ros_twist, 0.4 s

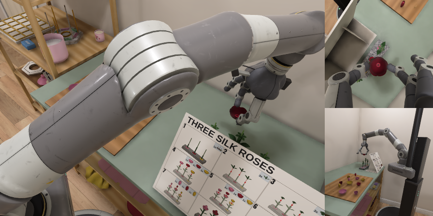R 700 43 246, -17 13 -98, 51 86 2, 47, tips 0 -37 175, 30 95 176, 0 33 177, -30 103 174. Camera 268 -271 764, 31 60 -74, 91 -42 3

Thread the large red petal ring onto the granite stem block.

twist: {linear: {x: 0.002, y: -0.098, z: -0.021}, angular: {x: 0.00, y: 0.00, z: 0.00}}
gripper: {position: 0.032}
thumb: {thumb_x: 0.000, thumb_y: 0.000, thumb_z: 0.000}
index: {index_x: 0.000, index_y: 0.000, index_z: 0.000}
middle: {middle_x: 0.000, middle_y: 0.000, middle_z: 0.000}
ring: {ring_x: 0.000, ring_y: 0.000, ring_z: 0.000}
